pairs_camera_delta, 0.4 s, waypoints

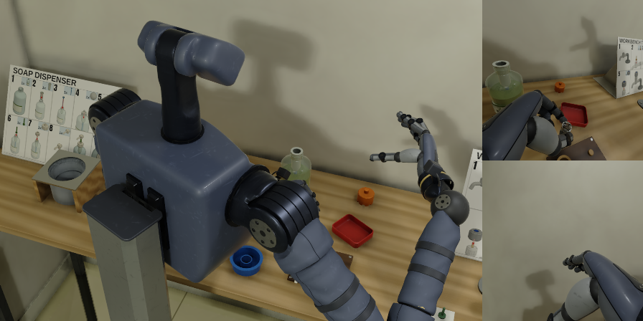R 323 -51 1395, -72 -29 63, 57 -77 29, 96, tips 15 -12 123, 21 106 124, 4 106 125, -13 107 122, -28 104 102. L 197 138 1728, 64 74 20, -45 57 -69, 7, tips 15 -31 124, 16 -61 125, 7 -44 67, -10 -41 59, -22 -40 54. Base. Camera 2201, -1 -77 -64

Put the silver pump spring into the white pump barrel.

R: position x=+0 y=+1 z=-1 | L: position x=-45 y=-133 z=+54 rotation rx=+0.0 ry=-16.8 rz=-13.8 grip=-7 thumb thumb_x=+0 thumb_y=-6 thumb_z=-2 index index_x=+1 index_y=+6 index_z=-2 middle middle_x=+0 middle_y=+0 middle_z=+0 ring ring_x=+0 ring_y=+0 ring_z=+1 little little_x=+0 little_y=+0 little_z=+0 | base forward=+0 left=+0 turn_left=+0.0
